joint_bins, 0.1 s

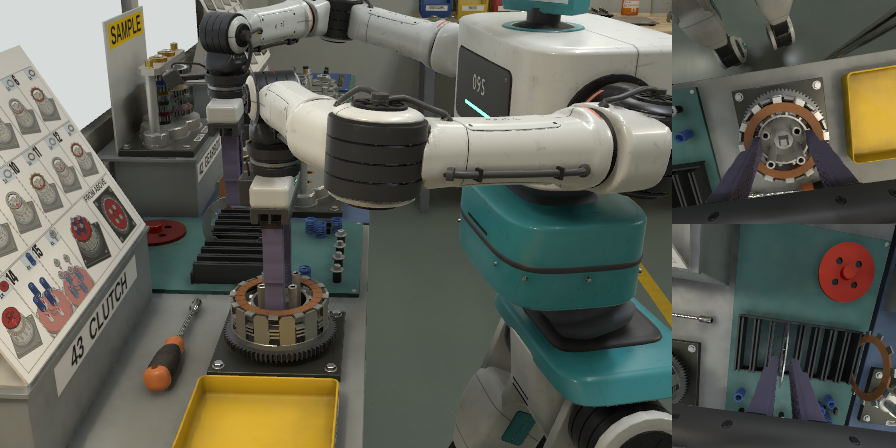R joints 104 50 -99 102 -82 92 -117, 460 -251 116, -1 -3 -100, -20 -98 3, 17. L joints 96 18 -94 100 -85 87 -111, 415 28 79, 0 0 -100, 21 98 0, 65. Torso joints 356. Base. Camera 484 970 549, -14 -92 -37, -99 15 0

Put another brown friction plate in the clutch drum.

128 128 128 128 128 128 128 34 128 128 128 128 128 128 128 135 128 128 128 128
